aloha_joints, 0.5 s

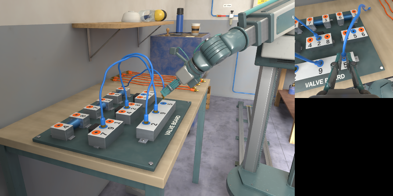R joints 24 72 33 30 -48 -58 84, 517 -362 99, 5 -71 -70, -100 -7 0, 12. Torso joints 698. Base. Camera 1192 42 355, -76 -55 -34, -59 81 0
[0.413, 1.260, 0.033, 0.030, -0.843, -1.017, 1.461, 0.13, 0.698, 0.000, 0.000, 0.000]

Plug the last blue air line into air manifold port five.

[0.411, 1.251, 0.033, 0.031, -0.856, -1.004, 1.474, 0.00, 0.698, 0.000, 0.000, 0.000]
